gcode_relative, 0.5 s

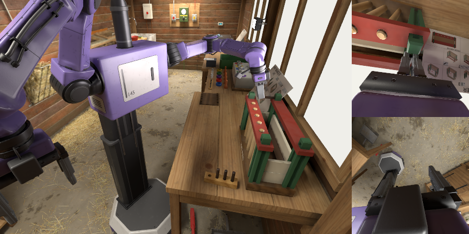R 366 -459 328, 0 0 -100, 0 -100 0, 94. L 492 430 244, 27 15 -95, -49 87 0, 11. Base. Camera 710 -461 638, -55 64 -53, 76 65 -2

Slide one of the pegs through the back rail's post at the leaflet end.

T2 G91 G1 X21.0 Y11.3 Z-0.4 A0.0 B0.0 C0.0 S0.0
